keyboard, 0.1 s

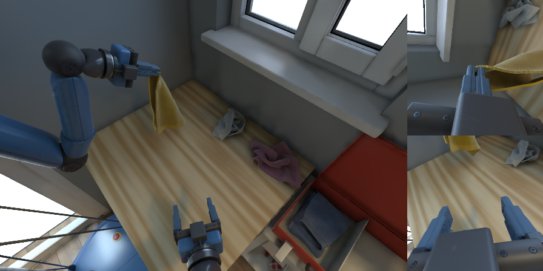R -31 535 154, -21 41 89, 97 0 23, 81. L -150 345 499, 65 51 56, -36 86 -37, 3. Base. Camera 1472, 0 80 60, 100 1 0

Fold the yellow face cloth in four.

L> r6 s3 i1 l1 z3
